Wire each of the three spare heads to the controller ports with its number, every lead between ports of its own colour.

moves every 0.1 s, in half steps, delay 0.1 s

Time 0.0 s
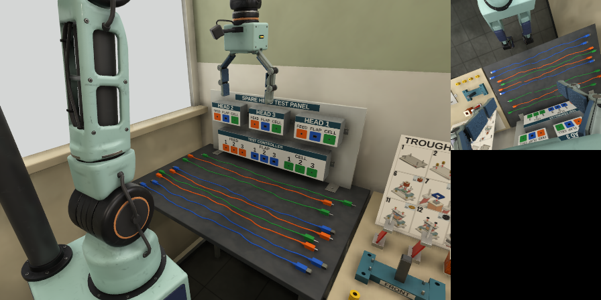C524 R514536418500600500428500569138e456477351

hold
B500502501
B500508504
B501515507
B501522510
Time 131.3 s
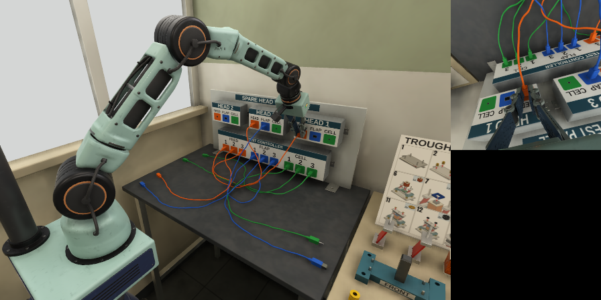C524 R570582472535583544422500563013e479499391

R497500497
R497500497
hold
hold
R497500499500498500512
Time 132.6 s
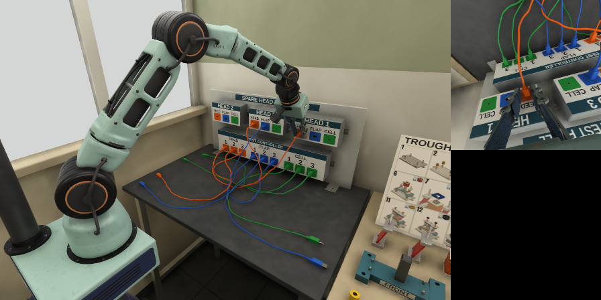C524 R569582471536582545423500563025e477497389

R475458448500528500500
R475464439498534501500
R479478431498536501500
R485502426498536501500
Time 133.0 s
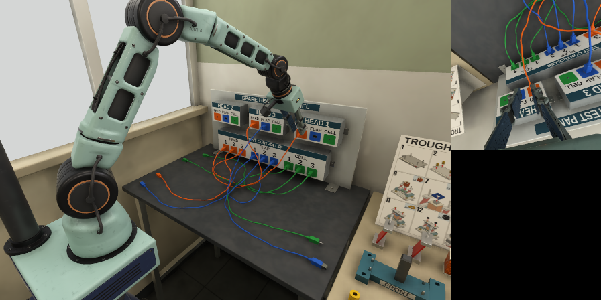C524 R564574461544582537436500577025e464489387

R492522426498536501500
R496538431498536501500
R498544436498534501500
R500548435498534501500
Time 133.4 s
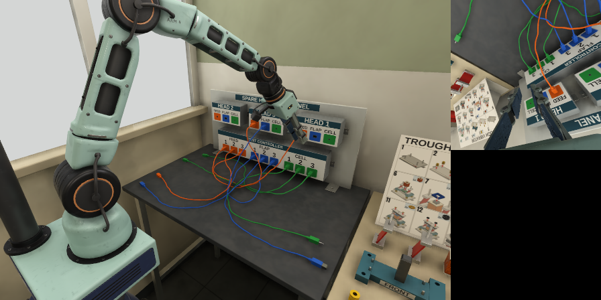C524 R561578445553582523459500591025e455485386

R502550435500536500500
R501552437500536500500
R501552437498536501500
R501550437498536501500
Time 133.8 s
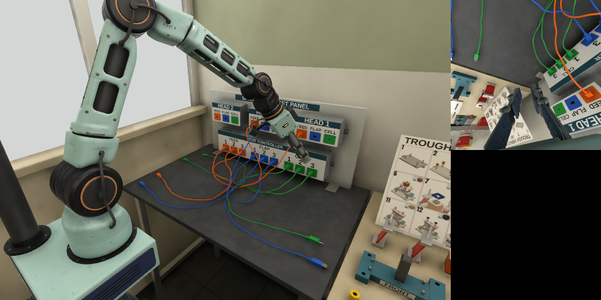C524 R561589430557582509485500599025e453486392

R501550437498536501500
R500548435498536501500
R500550435500536500500
R501550437500536500500
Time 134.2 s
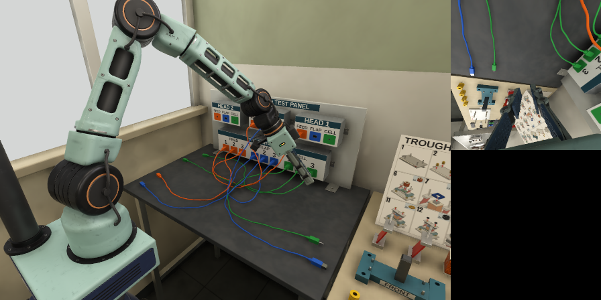C524 R561599416557582493512500599025e453490402

R501550437498534501500
R499552440498534501500
R498554442500536500500
R498554451499534498500
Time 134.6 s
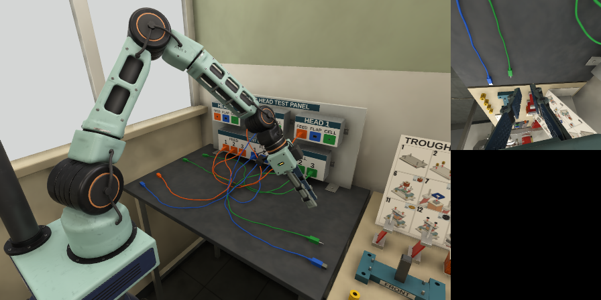C524 R561611403553582478538500593025e456497411

R498550464497528499500
R500542478498520501500
R500532485500512500500
R499522492
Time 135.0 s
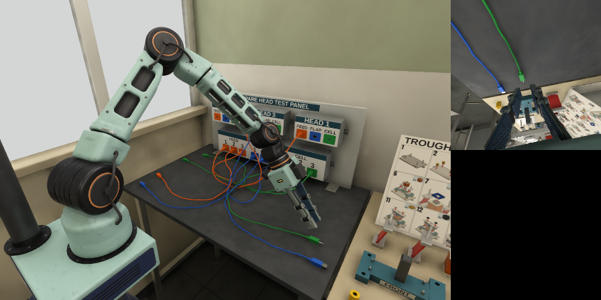C524 R561622394547582467557501582025e461507419

hold
hold
hold
R499518498501502502500
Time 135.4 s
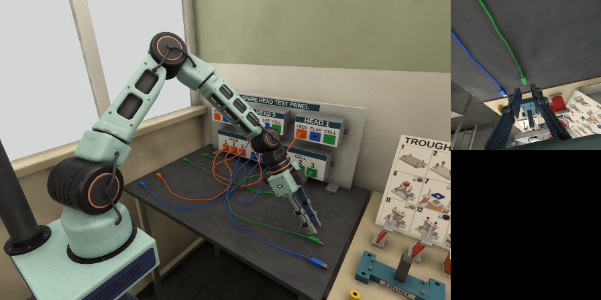C524 R561624393547582466558500581025e462509421

R499534498
R502540499
R500534500
R500526500
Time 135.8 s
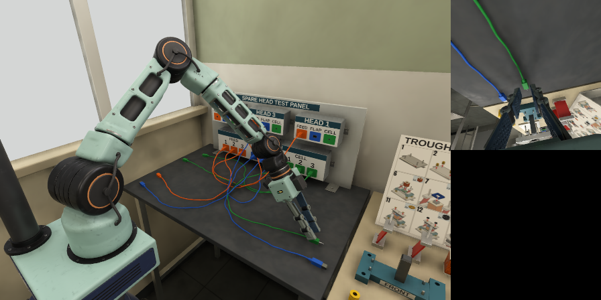C524 R561630393546582466559501581025e465512422

R500520500
hold
R499504498
R499504498500500500475
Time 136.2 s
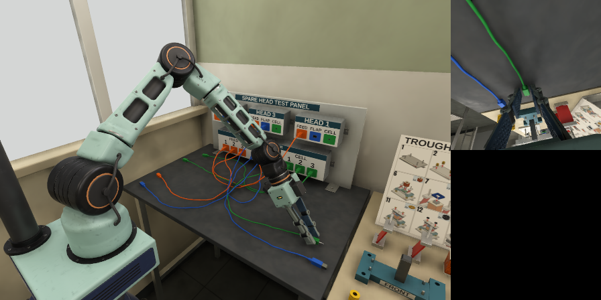C524 R561634393546582466559500581025e466515424

hold
R499506498501500502500
hold
hold
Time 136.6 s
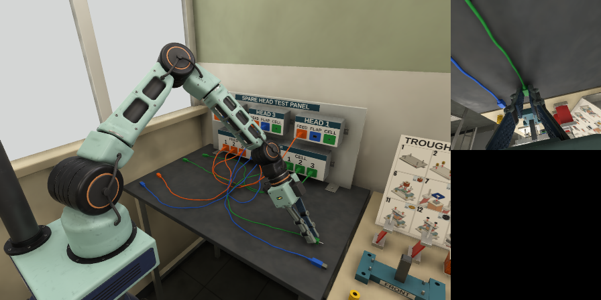C524 R561634393546582467559500581014e466515424

hold
hold
hold
R499484498501494502500
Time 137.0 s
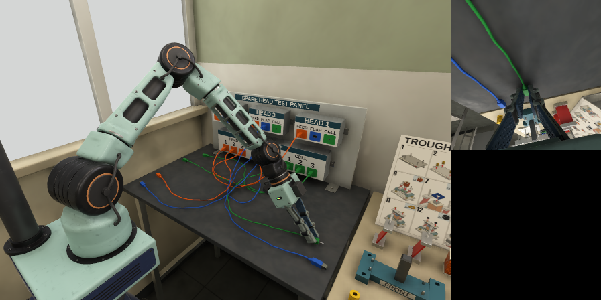C524 R561634393547582467559500581013e466515424

R500460500501486502500
R503438503500476500500
R504430509500468500500
R506428515500466500500
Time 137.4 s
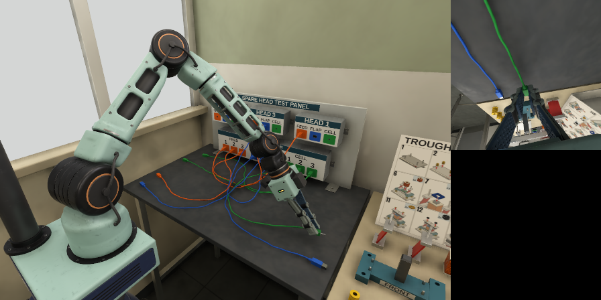C524 R561625394550582473547500588013e464507418

R509432522500466500500
R512438536500466500500
R516446545500466500500
R518448549500464500500
